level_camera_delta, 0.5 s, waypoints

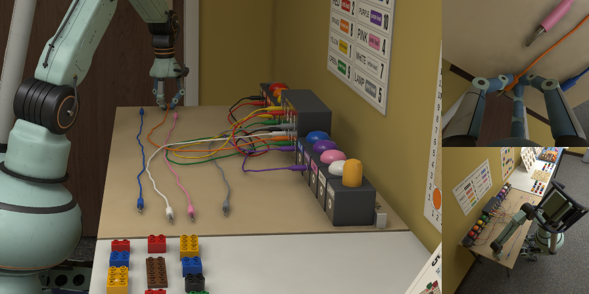R -154 539 2169, 5 100 -1, -97 4 -24, 8, tips 0 -12 145, 9 9 144, -4 9 142. Base. Camera 1292, 0 29 96, 100 -1 0

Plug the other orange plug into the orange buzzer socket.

R506488495500500500517t500529480i471478473m523480477 B500500500
